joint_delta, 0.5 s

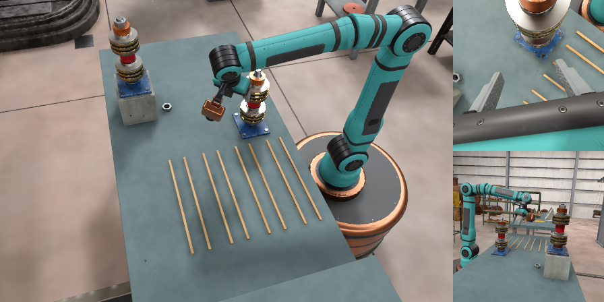R joints 5 -4 104 -20 96 -52, 548 -122 245, -29 -31 -90, -73 68 0, 80. Camera 890 746 1111, -22 -58 -79, -95 30 4

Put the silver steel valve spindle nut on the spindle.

R542558462578523707500
